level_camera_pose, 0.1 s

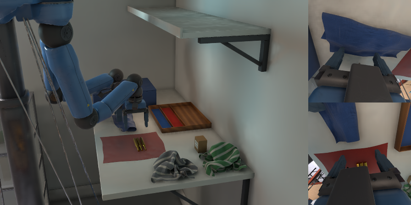R -96 655 1437, 0 100 0, 97 0 23, 90. L -201 672 1597, -1 100 0, 23 0 -97, 90. Base. Camera 709, 0 35 94, 100 1 0
R476664609500600500597500523090 L450668649499600500523500403090 B500500500

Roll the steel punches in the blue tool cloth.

L447670649497600500523500403084
